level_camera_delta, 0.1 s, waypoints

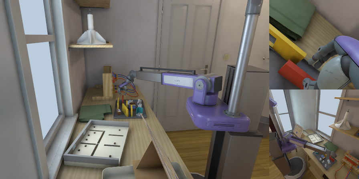R -113 564 1612, 3 100 -2, -99 3 -12, 29, tips 15 25 122, 23 69 123, 7 70 123, -8 31 78, -18 32 70. Base. Camera 1471, 0 30 95, 100 -1 0

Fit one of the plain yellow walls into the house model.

R507491477500501500499t500501500i500500500m500499500r500500500l500500500 B500500500
